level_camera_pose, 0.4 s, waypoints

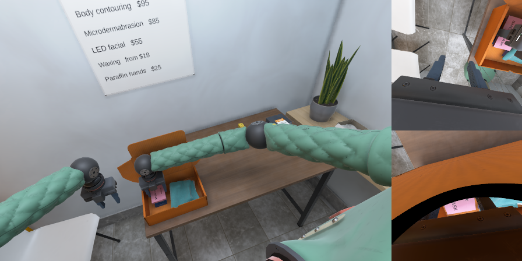R -286 798 513, 1 100 0, 95 -1 30, 69. L -427 661 391, 0 100 0, 96 0 29, 50. Base. Camera 856, -7 64 77, 99 12 0
R428699378501600500595499530069 L393665348500600500596500529050 B500500500

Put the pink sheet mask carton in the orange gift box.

R428704378500600500595500530067
